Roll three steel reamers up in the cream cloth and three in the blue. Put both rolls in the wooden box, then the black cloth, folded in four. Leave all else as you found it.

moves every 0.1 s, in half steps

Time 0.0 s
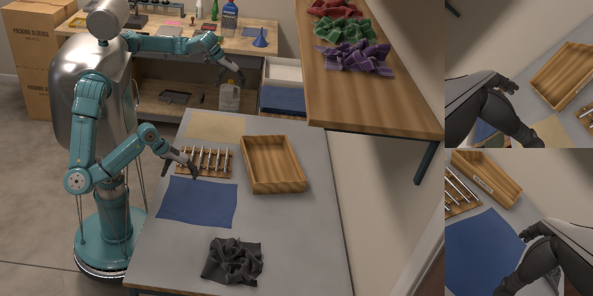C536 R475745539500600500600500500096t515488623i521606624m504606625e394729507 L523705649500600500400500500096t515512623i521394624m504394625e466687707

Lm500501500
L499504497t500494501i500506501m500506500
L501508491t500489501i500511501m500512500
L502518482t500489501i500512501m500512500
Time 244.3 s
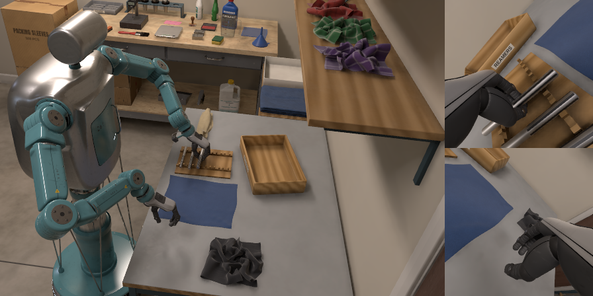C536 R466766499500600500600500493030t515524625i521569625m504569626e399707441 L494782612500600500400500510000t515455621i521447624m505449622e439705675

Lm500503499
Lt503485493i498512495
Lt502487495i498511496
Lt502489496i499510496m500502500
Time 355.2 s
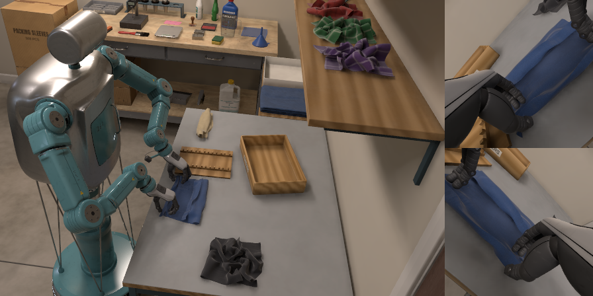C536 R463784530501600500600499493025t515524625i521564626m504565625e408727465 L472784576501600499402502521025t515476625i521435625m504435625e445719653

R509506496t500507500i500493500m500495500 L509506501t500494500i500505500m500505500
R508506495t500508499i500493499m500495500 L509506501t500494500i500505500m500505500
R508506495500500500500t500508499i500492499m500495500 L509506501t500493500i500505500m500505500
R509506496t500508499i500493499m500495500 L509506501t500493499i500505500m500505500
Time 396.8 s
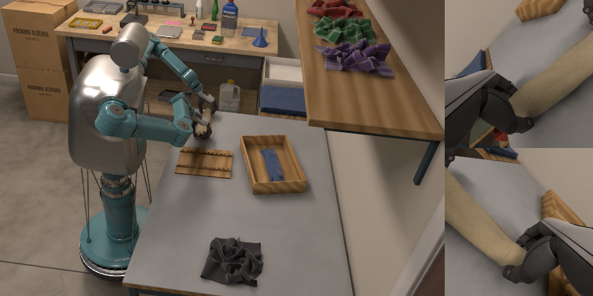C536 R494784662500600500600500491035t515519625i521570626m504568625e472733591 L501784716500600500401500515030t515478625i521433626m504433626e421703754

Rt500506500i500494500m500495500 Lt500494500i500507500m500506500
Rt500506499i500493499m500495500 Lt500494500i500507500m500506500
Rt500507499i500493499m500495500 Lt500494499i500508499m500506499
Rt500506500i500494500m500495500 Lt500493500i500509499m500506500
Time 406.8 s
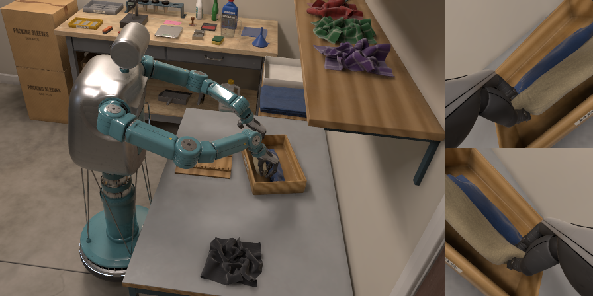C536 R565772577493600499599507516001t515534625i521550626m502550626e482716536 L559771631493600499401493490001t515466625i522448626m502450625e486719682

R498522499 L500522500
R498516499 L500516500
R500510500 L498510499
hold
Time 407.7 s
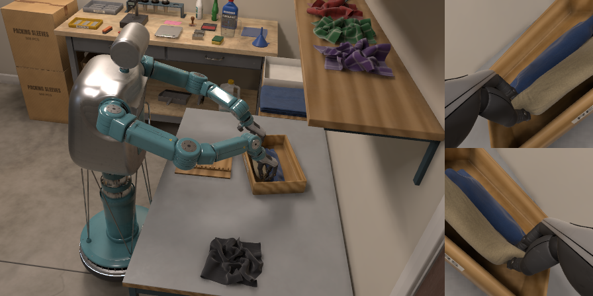C536 R565776577493600499599507516001t515534625i521550626m502550626e482718537 L559776631493600499401493490001t515466625i522448626m502450625e486721681

R498502499 L500502500
R498508499 L498506499
R498510499 L498510499
R497512501 L497512501
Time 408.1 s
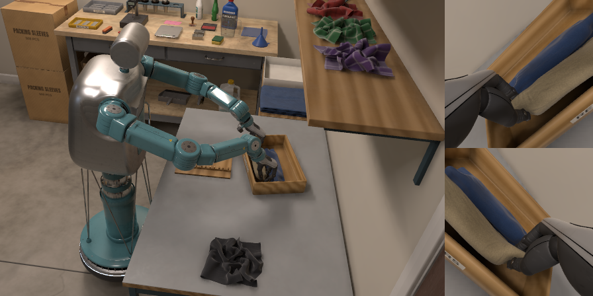C536 R565777577493600499599507516001t515534625i521550626m502550626e482719537 L559777631493600499401493490001t515466625i522448626m502450625e486722681

R497512501 L497512501
R498512499 L500512500
R498512499 L500510500
R500508500 L497508501
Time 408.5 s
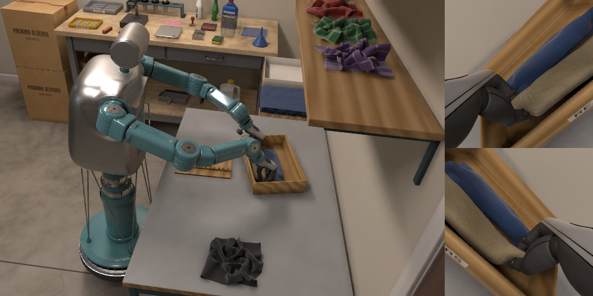C536 R565781577493600499599507516001t515534625i521550626m502550626e482721537 L558780631493600499401493490001t515466625i522448626m502450625e485724680

R499506502 L497506501
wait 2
L500500500
hold
R500502500 L500502500t505463483
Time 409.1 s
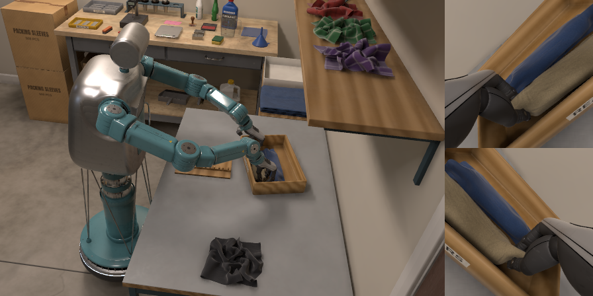C536 R565781577493600499599507516001t515534625i521550626m502550626e482721538 L558781631493600499401493490001t515466625i522449626m502450625e485724680

Rt503527489i498486493m502496496 Lt503473489i498516493m503505496
R500500500t501507496i500504499m501510499 L502500501t501494496i499497498m502490499
Rt500491499i500516500m501515499 Lt500510499i501484500m501482501
Rt500487500i500518499m501514500 Lt501513500i503482500m501485500
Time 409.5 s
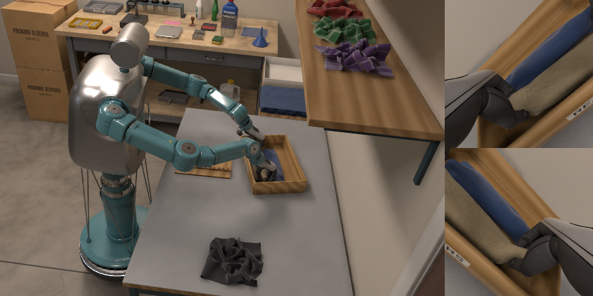C536 R565782577493600499599507516009t515535623i522557626m503559625e482721538 L558781631493600499401493490009t515466624i520443625m503441625e485724680

Rt500485501i499517499m501513501 Lt500515500i502484499m501488500
Rt500494501i500508500m500507501 Lt500506500i501494499
Rt500499500i500501500m500503500 Lt500501500m500497500
Li500501500
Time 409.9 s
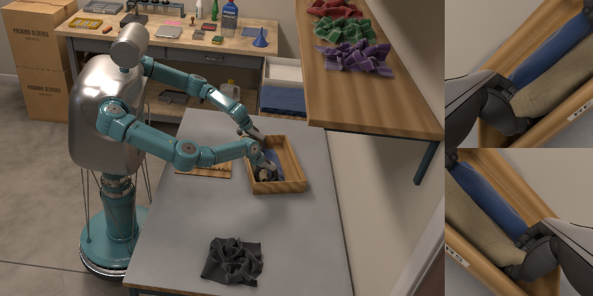C536 R565782577493600499599507516034t515522625i521572625m504571625e482721538 L558781631493600499401493490034t515478624i522429625m504429625e485724680

R503500499i500498500
L502500501
R503500499 L503500502
R503500499
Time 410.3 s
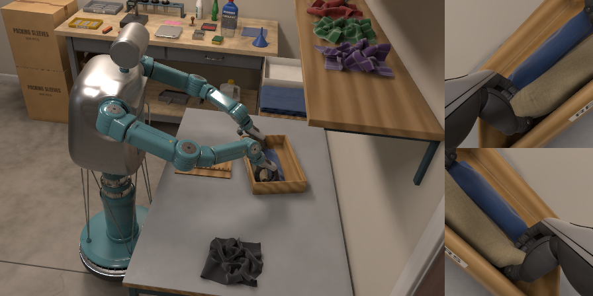C536 R565782577493600499599507516032t515523624i521570625m504571625e482721538 L559781631493600499401493490033t515477624i522429625m504429625e485724680

R503498499 L502498501
R502498497 L502498504
R503500495 L503498507
R503500492 L500500507e503492507
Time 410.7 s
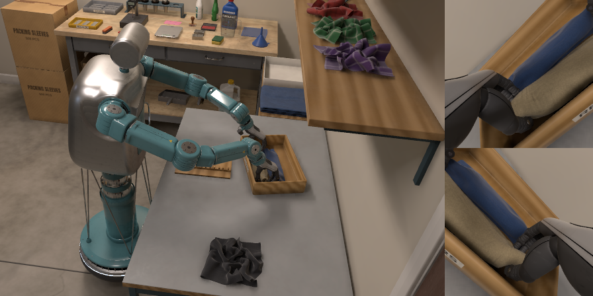C536 R566781576493600499599507516032t515523624i521570625m504571625e482721539 L559781632493600499401493490033t515477624i522429625m504429625e485724680

R501498494 L500500507
R501496491 L500498507
R501494491 L501494510
R502490489 L500490512
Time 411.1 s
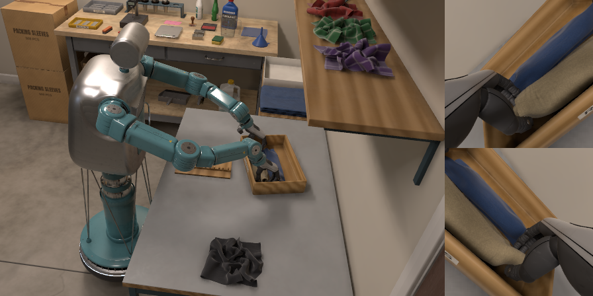C536 R566781574493600499599507516032t515523624i521570625m504571625e482721538 L559780634493600499401493490033t515477624i522429625m504429625e485723682

R503486492 L500484512
R503482492 L499480509
R500476496 L501476506
R499470497 L501472503
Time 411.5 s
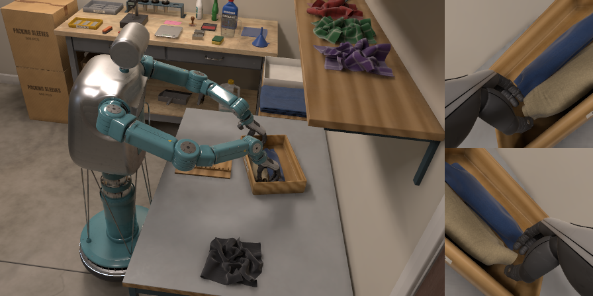C536 R566776573493600499599507516032t515523624i521570625m504571625e482719536 L559776635493600499401493490033t515477624i522429625m504429625e486721685

R498466499 L500466500
R498462499 L499460502
R498460499 L497460501
R498460499 L498462499
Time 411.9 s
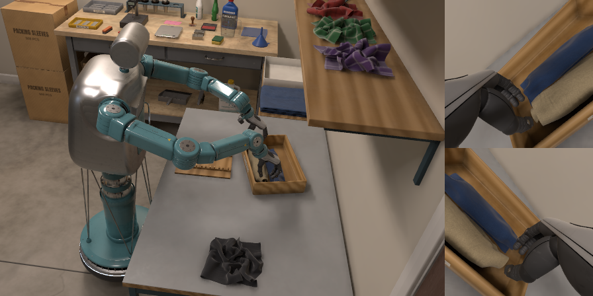C536 R566768572493600499599507516032t515523624i521570625m504571625e482716534 L559768635493600499401493490033t515477624i522429625m504429625e486718687

R494462499500502500500e498478485 L497462498501498498500
R490460496500504496500e496478476 L490460496500498496500
R483462497500504493500e489484468 L485462493501500494500
R480464497500506493500 L482462491503500492500
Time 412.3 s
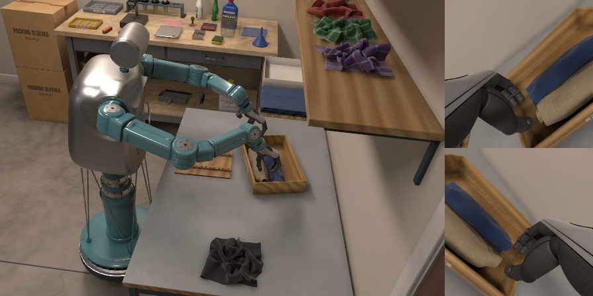C536 R564760572497600499599503513032t515523624i521570625m504571625e481712529 L557759634497600500401497490033t515477624i522429625m504429625e487715689

R483472497501504494500 L485472491501500494500
R488480497500504496500 L490482494500500496500
R494490499501502498500 L494490499
hold
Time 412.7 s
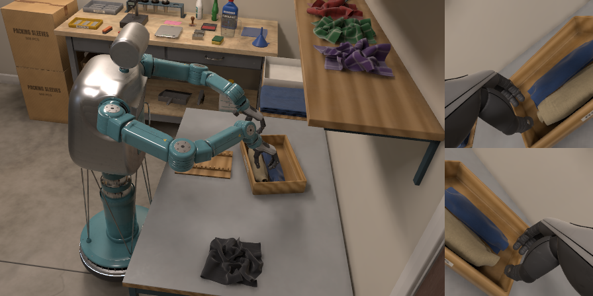C536 R562756572500600500599500511032t515523624i521570625m504571625e479711525 L555756633500600500401500489033t515477624i522429625m504429625e487714690

L500500500500500500500
hold
hold
B500496499
B499488498
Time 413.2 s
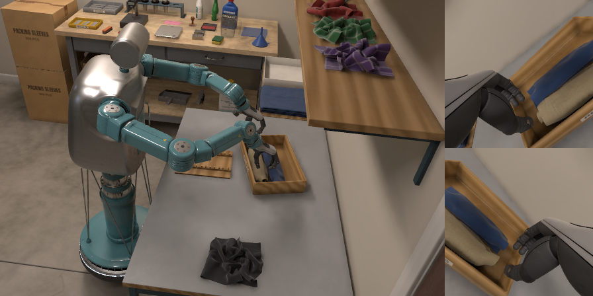C536 R561756571500600500599500511032t515523624i521570625m504571625e479711524 L555756632500600500401500490033t515477624i522429625m504429625e487714689

B498478497
R499500494 B496469495
B496462493
B495455492
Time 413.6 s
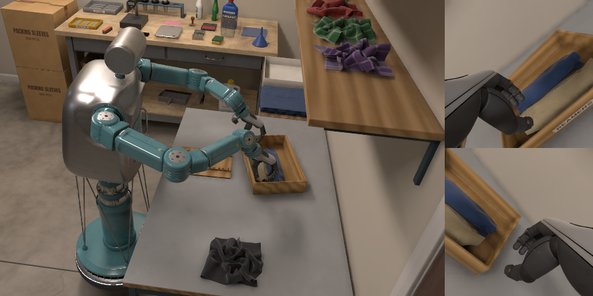C536 R559756553500600500600500509032t515523624i521570625m504571625e476711510 L553756615500600500400500491033t515477624i522429625m504429625e486714676

B494448491
B494443491
B494439490
B493435489
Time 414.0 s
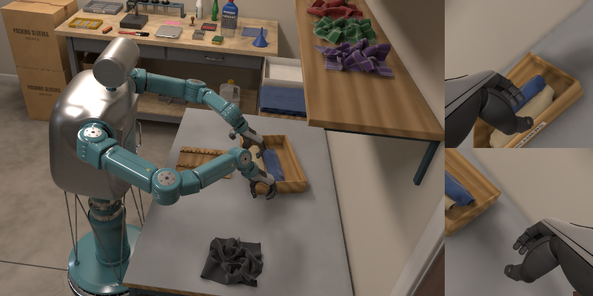C536 R554756522500600500600500506032t515523624i521570625m504571625e470711483 L550756584500600500400500494033t515477624i522429625m504429625e485714648

B492433489
B492432488
B493432488
B493434489
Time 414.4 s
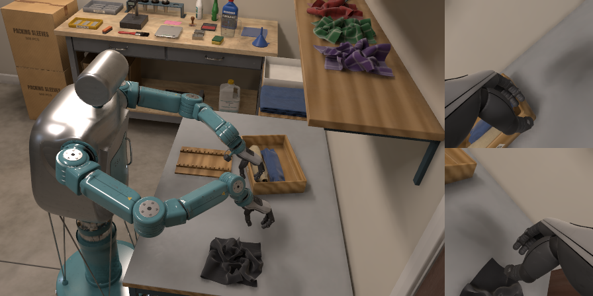C536 R546756486500600500600500502032t515523624i521570625m504571625e461711451 L545756548500600500400500498033t515477624i522429625m504429625e482714615

B493436490
B493439490
B494444490
B494450491
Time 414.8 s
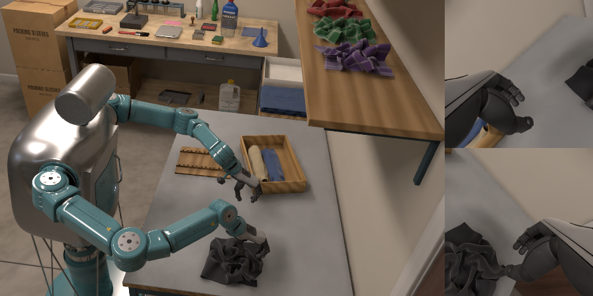C536 R539756458500600500600500500032t515523624i521570625m504571625e452711421 L540756521500600500400500501033t515477624i522429625m504429625e478714585

B495457493
B496464494
B497471495
B498480496
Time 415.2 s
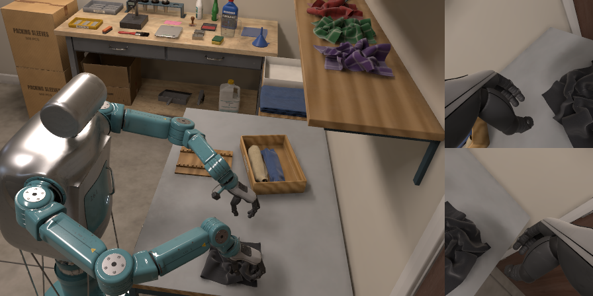C536 R533756437500600500600500498032t515523624i521570625m504571625e446711404 L535756500500600500400500503033t515477624i522429625m504429625e476714566

B499489498
hold
hold
hold
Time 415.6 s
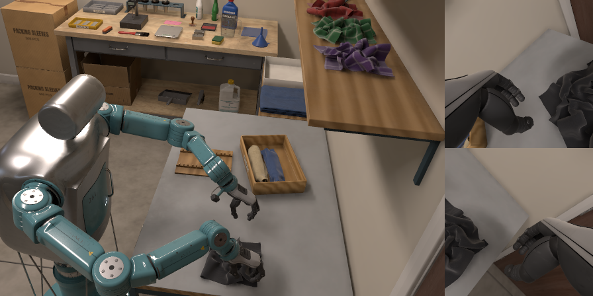C536 R533756436500600500600500497032t515523624i521570625m504571625e445711401 L535756498500600500400500503033t515477624i522429625m504429625e475714563

hold
hold
hold
hold
R491504506t500495500i500505500m500505500 L496504500500502500500t500505500i500495500m500495500
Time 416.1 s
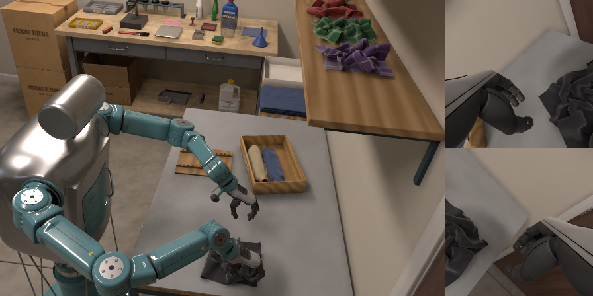C536 R533756436500600500600500497032t515523624i521570625m504571625e445711401 L535756498500600500400500503033t515477624i522429625m504429625e475714564

R482508514t500493500i500508500m500507500 L489508498500504500500t500511500i500489500m500489500
R469514523500502500500 L482514496500508500500t500511500i500489500m500489500
R456520534501502498500 L474520493498510499500
R447524540499502497500 L469526493499512497500
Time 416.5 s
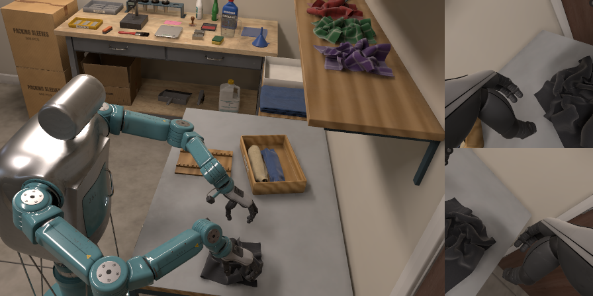C536 R527759441500600500600500497046t515516624i521578625m504577625e443713398 L531759497500600500400500508055t515488624i522418625m504418625e475716566

R442528544 L466528493501514498500
R441530546500502500500 L465530492500514500500
R443532542 L466530493500514500500
R451530538500502500500e494514499 L471530494500512500500
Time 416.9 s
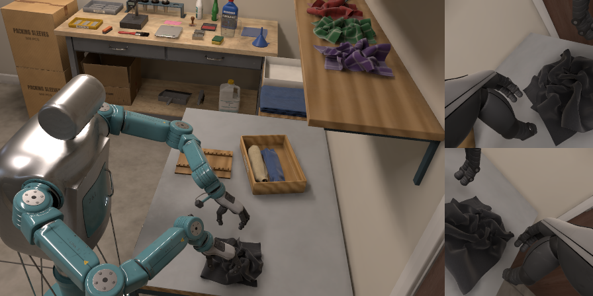C536 R515765450502600500600498495047t515516624i521578625m504578625e440718396 L524765496501600500402501518057t515489624i522417625m504417625e473721569

R459528531 L477530495500510500500
R469528523 L480530497500508500500
R477532519500496500500 L485530498498508499500
R482530514500494500500 L487530499500506500500
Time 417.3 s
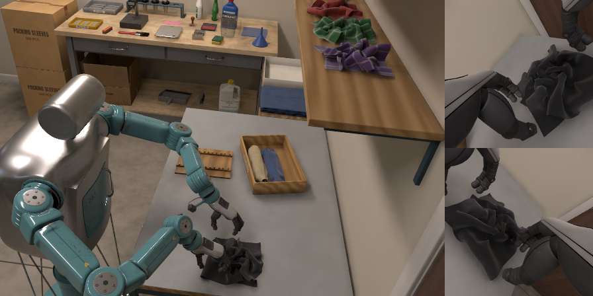C536 R507771455502600500600498495047t515516624i521578625m504578625e439721397 L520771495502600500403502525057t515489624i522417625m504417625e472724571

R483528513500494500500 L488530497500506500500
R486524510502494501500 L489524498
R491518506 L494516501500502500500
R496510502500498500500 L498508499
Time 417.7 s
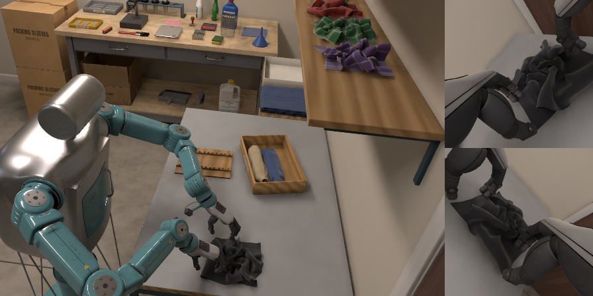C536 R505776458502600500600498499047t515516624i521578625m504578625e438724397 L518776495502600500404502528057t515489624i522417625m504417625e471727572

hold
hold
hold
R502506501 L500506500e501496503
R502516501 L500514500499500497500
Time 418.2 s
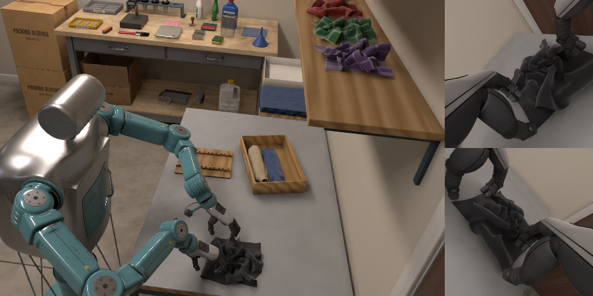C536 R504777458502600500600498500047t515516624i521578625m504578625e437724397 L517777494502600500404502528057t515489624i522417625m504417625e471727572

R502522501 L499522502
R500524500 L499524502
R500522500 L500522500
R500520500 L500520500
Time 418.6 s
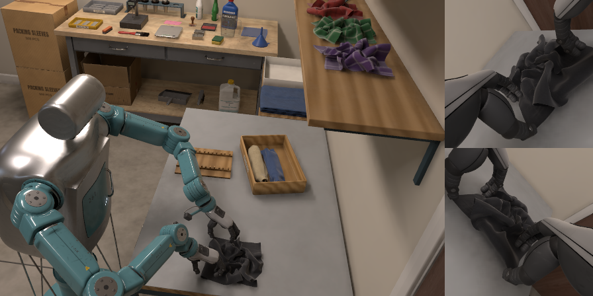C536 R505782458502600500600498500047t515516624i521578625m504578625e437726398 L517782495503600499404503528057t515489624i522417625m504417625e470729572

R500514500 L500514500
R500510500 L500510500
R500506500 L500506500
L500506500
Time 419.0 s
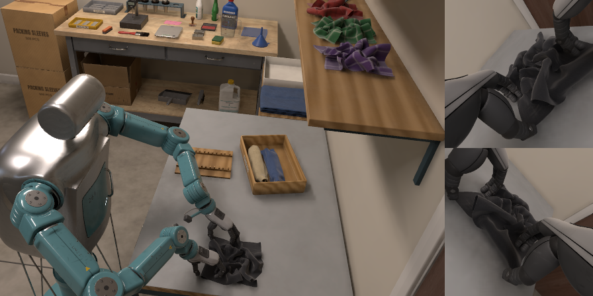C536 R505784458502600500600498500047t515516624i521578625m504578625e437727398 L518784495503600499404503528057t515489624i522417625m504417625e469730572

L500504500
Li499500501
Rt501500500
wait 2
R503504499t501503500i500498500m500497500 L502504501t500497500i500502500m500502500
R504504500t500505500i500495500m500495500 L504504500t500495500i500504499m500505500
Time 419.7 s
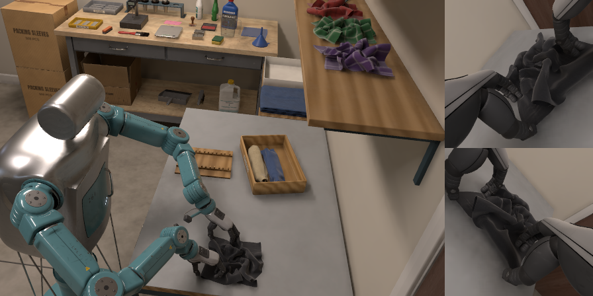C536 R505784458502600500600498500046t515516624i521578625m504577625e437727398 L518784494503600499404504528056t515489624i521418626m504417625e469730572

R507504500m500495500 L507504500t500495500
R507504500i500495500m500495500 L508504498t500495500i500505500m500505500
R507504500t500504500i500495500m500495500 L508504498500500500500i500504500m500505500
R507504500t500504500m500495500 L507504500t500496500i500504500
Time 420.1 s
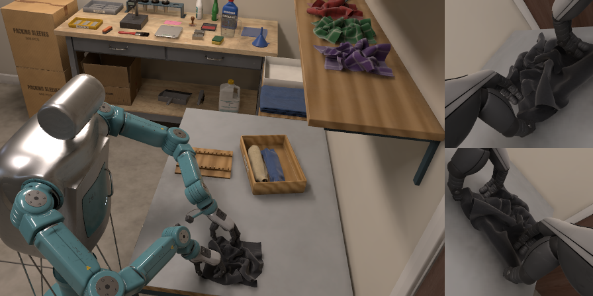C536 R506784458502600500600498500036t515519624i521570625m504569625e437727399 L519784494503600499404504528044t515483624i521424625m504425625e469730571

R507504500t500505500i500496500m500495500 L506504499t500496500i500504500m500504500
R508504498500500500500t500505500i500496500m500495500 L507504500i500504500m500504500
R510504499t500506500i500496500m500495500e505494503 L508504498t500496500i500504500m500504500
R510504499t500506500i500495500m500495500 L508504498t500496500i500504500m500504500
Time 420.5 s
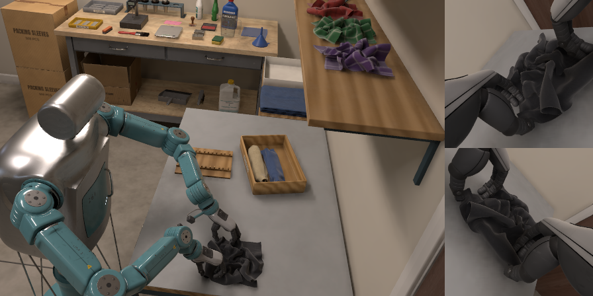C536 R508784458501600500600499500027t515522625i521565625m504563625e438727399 L521784494503600499404504528036t515480624i521429625m504430625e470730570

R507504500t500506500i500495500m500495500 L507504500t500496500i500503500m500504500
R506504499t501506500i500495500m500495500 L506504499499500497500t500496500i500503500m500504500
R508506498t501507500i500495500m500495500 L507504500t500495500i500503500m500504500
R508506498t500507500i500495500m500495500 L507504500t500495500i500503501m500504500
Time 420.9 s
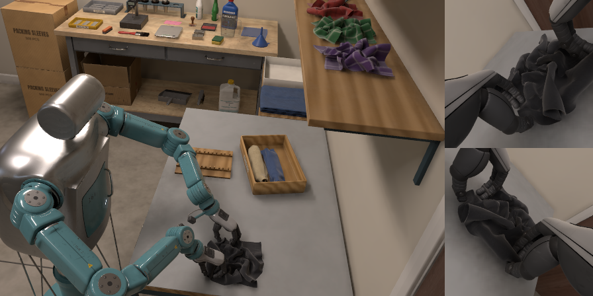C536 R509784458502600500600498500016t515527625i521559625m504557625e439726400 L522784493505600498404505528027t515476624i521433625m504435625e470730570

R508506498499500502500t500507499i500495500m500495500 L508506498t500495500i500503501m500504501
Rt500508499i500495500m500495500 L508506498t500495500i500504500m500504500
Rt500508499i500495500m500495500 L508506498499500497500t500495500i500505500m500505500
Ri500495500m500495500 Lt500494500i500504500m500505500
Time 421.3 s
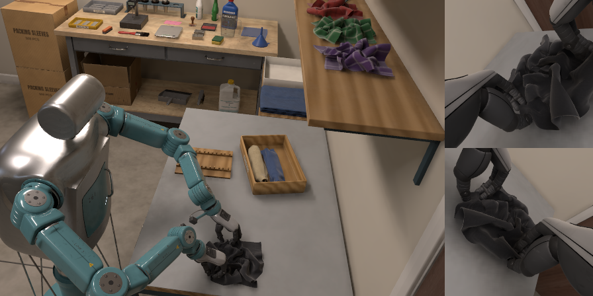C536 R510784458501600500600499500003t515534625i521553626m504551626e440726401 L523784493506600498404506528017t515472625i521440625m504440625e470730569

R500504500t500505500i500494499m500495500 L504506500499500497500t500494500i500504500m500505500
Rt500506500i500494499 L504506500t500494500i500504500m500505500
Rt500507498 Lt500494500i501504500m500505500
Rt501516495i499490496m500494497 Lt500493499i500504500m500505500
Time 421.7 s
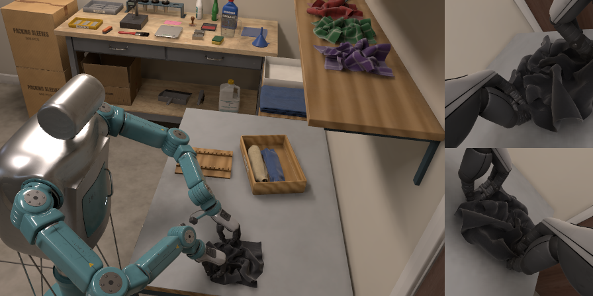C536 R510784458501600500600499500001t515533626i522550625m504549626e440726401 L524784493507600498404507528006t515466625i521444625m504446626e470730569

Rt502523492i498486495m501491496 Lt500493499i500505500m500505500
Rt502525491i498487494m501491495 Lt500493500i500505500m500506500
Lt500494500i500506500
Lt500497499i500507498m500504499
